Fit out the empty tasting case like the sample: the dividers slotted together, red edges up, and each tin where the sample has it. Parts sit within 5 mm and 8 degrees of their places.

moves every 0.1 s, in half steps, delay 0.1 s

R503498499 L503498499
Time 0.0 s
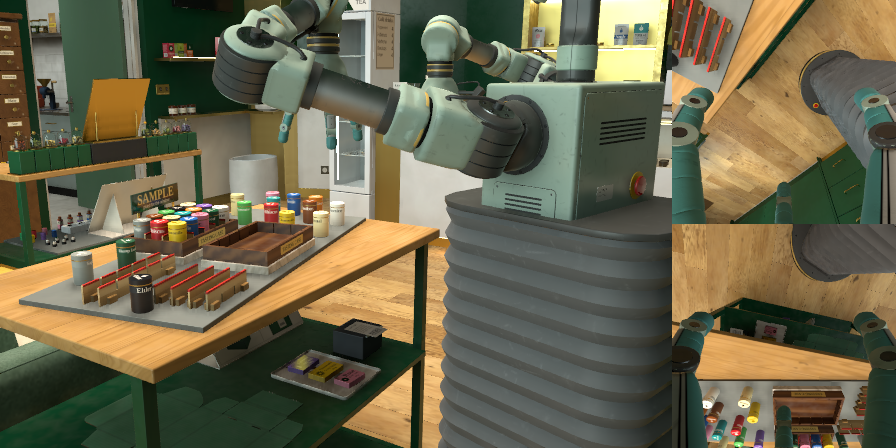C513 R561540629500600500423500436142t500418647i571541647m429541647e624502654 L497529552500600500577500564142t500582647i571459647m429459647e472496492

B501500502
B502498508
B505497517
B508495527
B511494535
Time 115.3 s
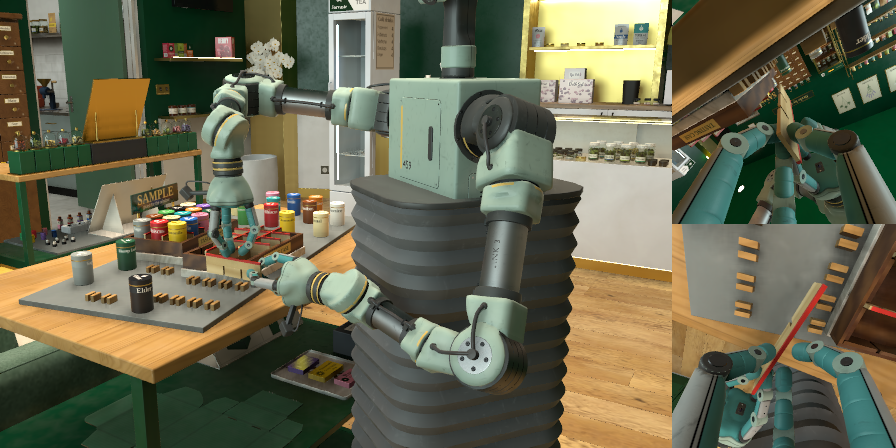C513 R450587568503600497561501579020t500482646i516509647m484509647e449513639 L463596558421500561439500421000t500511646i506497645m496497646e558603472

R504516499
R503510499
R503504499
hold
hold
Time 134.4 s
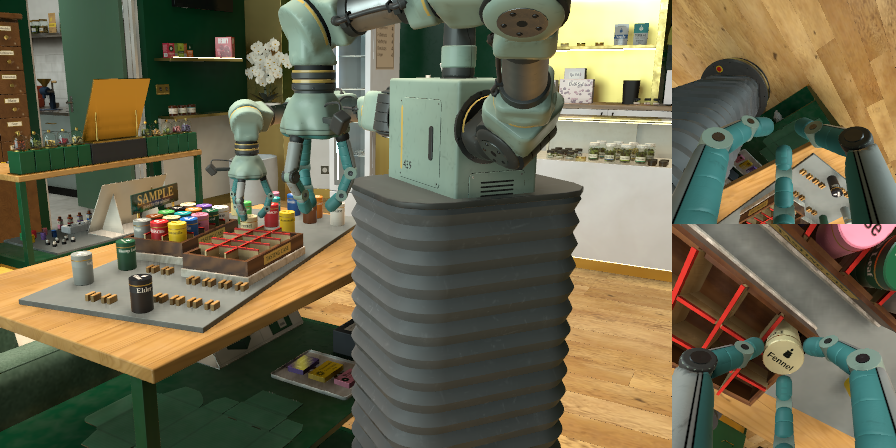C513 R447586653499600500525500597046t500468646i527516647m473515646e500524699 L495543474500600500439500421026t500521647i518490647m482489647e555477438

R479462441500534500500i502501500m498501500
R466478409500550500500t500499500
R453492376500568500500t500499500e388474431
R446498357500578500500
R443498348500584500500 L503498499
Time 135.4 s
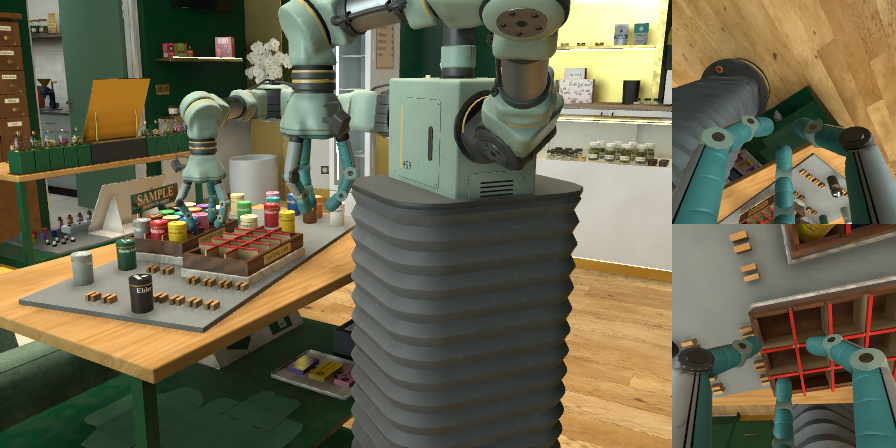C513 R428581605500600501593500537051t500466646i529517647m471517646e463518669 L495543474500600500439500421026t500521647i518490647m482489647e555477438

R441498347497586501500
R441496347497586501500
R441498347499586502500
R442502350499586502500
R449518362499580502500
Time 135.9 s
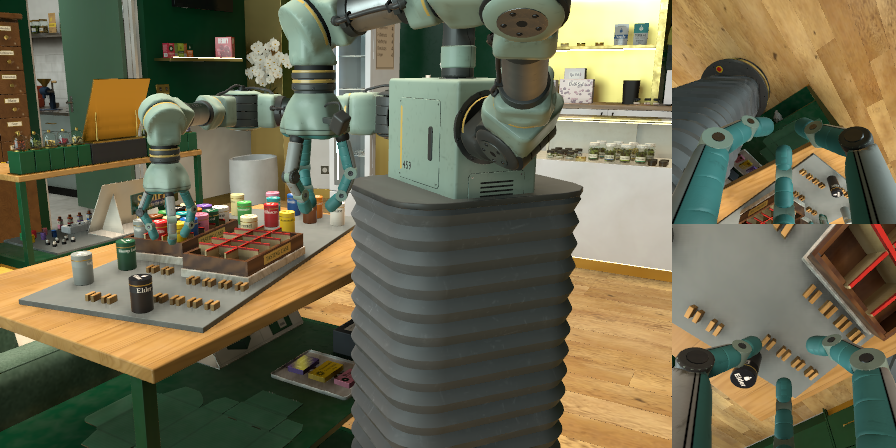C513 R417581575500600500598500482051t500466646i529517647m471517646e449521638 L495543474500600500439500421026t500521647i518490647m482489647e555477438

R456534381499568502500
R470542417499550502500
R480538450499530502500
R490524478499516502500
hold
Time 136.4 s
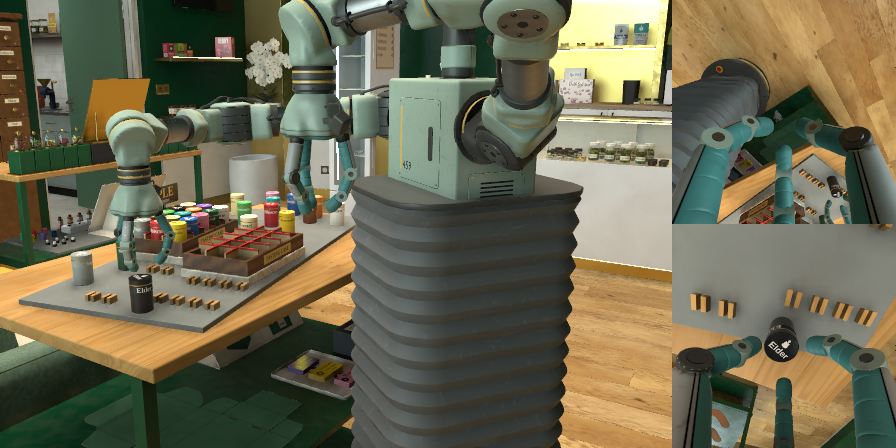C513 R408587552500600501580500440051t500466646i529517647m471517646e446527611 L495543474500600500439500421026t500521647i518490647m482489647e555477438

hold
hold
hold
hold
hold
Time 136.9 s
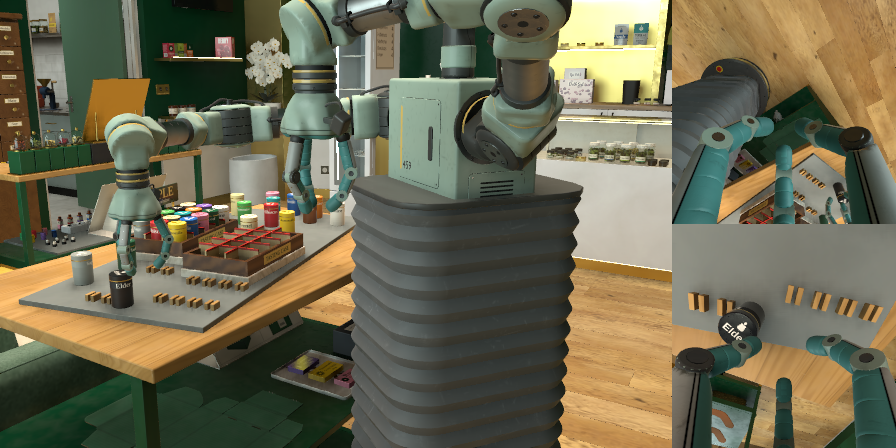C513 R407589551500600500578501438051t500466646i529517647m471517646e446528610 L495543474500600500439500421026t500521647i518490647m482489647e555477438

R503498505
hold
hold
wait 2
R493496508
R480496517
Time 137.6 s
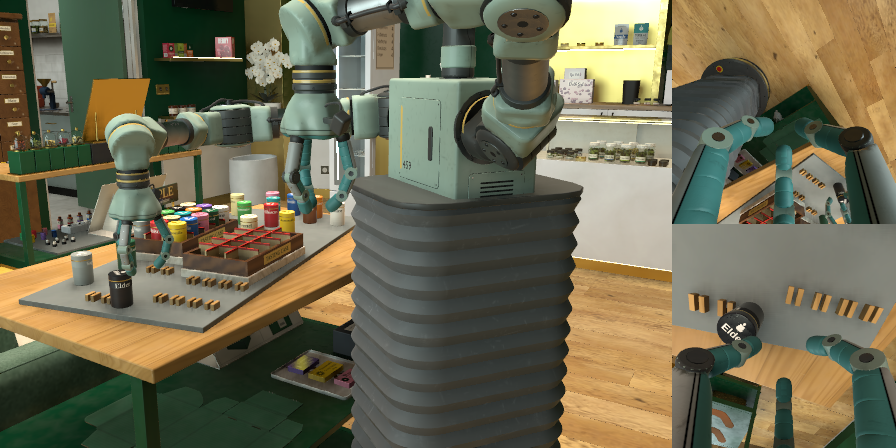C513 R407589551500600500578501438051t500466646i529517647m471517646e446528610 L495543474500600500439500421026t500521647i518490647m482489647e555477438

R457498530
R439500540
R442506538
R454512532
R475512519
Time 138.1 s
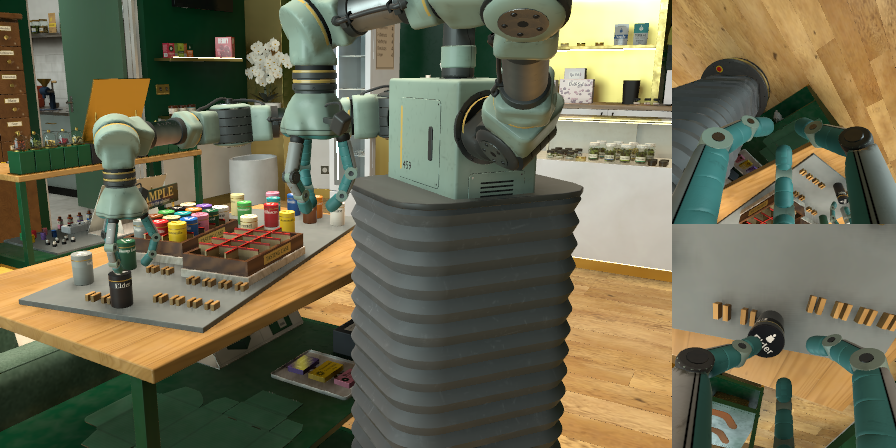C513 R398589556500600500578500438051t500466646i529517647m471517646e446527608 L495543474500600500439500421026t500521647i518490647m482489647e555477438

R491510510
R501512503
R504520501
R504526501
R501526503
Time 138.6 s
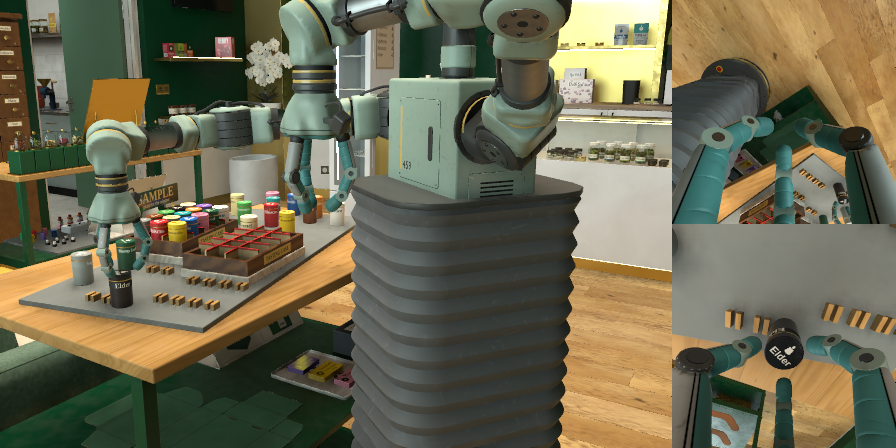C513 R395592558500600500578500438051t500466646i529517647m471517646e447529607 L495543474500600500439500421026t500521647i518490647m482489647e555477438

R501516503
R503508503498502499500
hold
hold
hold
